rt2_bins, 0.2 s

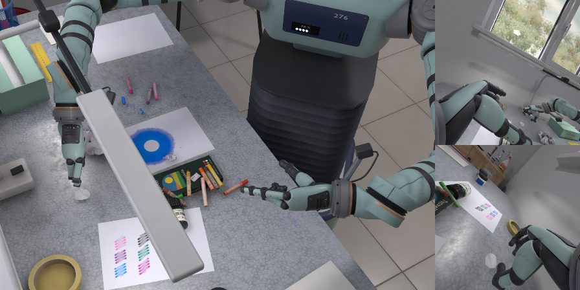R 650 -400 55, 13 4 -99, 93 33 14, 24, tips 13 14 91, 13 66 92, 5 36 62. L 660 -28 217, -44 -87 -24, -86 48 -16, 61, tips 13 11 103, 13 -89 104, 5 -37 62. Camera 1223 18 963, -62 -15 -77, -28 96 4

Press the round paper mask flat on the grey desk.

0 115 138 146 132 117 121 110 128 120 135 128 135 136 128 128 128 128 128 128 128 128 128 62 128 128 128 128 128 128 128 128 128
